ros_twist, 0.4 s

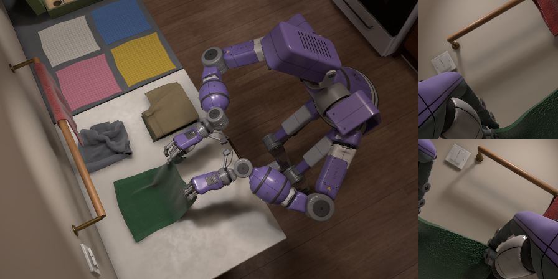R 656 -37 967, 62 12 -78, 78 0 62, 0, tips 22 66 114, 21 80 128, 5 39 121, -12 68 121. L 673 105 985, 62 -13 -78, -78 0 -62, 0, tips 15 -36 125, 21 -51 126, 5 -50 126, -12 -47 122. Base. Camera 823 574 2415, -20 -39 -90, -89 46 0

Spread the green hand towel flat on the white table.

right_twist: {linear: {x: -0.074, y: 0.001, z: -0.062}, angular: {x: 0.00, y: 0.13, z: 0.00}}
right_gripper: {position: 0.000}
right_thumb: {thumb_x: 0.000, thumb_y: 0.000, thumb_z: 0.000}
right_index: {index_x: 0.000, index_y: 0.000, index_z: 0.000}
right_middle: {middle_x: 0.000, middle_y: 0.000, middle_z: 0.000}
right_ring: {ring_x: 0.000, ring_y: 0.000, ring_z: 0.000}
left_twist: {linear: {x: -0.071, y: 0.001, z: -0.065}, angular: {x: 0.01, y: 0.13, z: 0.00}}
left_gripper: {position: 0.000}
left_thumb: {thumb_x: 0.001, thumb_y: -0.005, thumb_z: -0.002}
left_index: {index_x: -0.001, index_y: 0.002, index_z: -0.003}
left_middle: {middle_x: 0.002, middle_y: 0.002, middle_z: -0.002}
left_ring: {ring_x: 0.000, ring_y: 0.000, ring_z: 0.000}
cmd_vel: {linear: {x: 0.000, y: 0.000}, angular: {z: 0.000}}
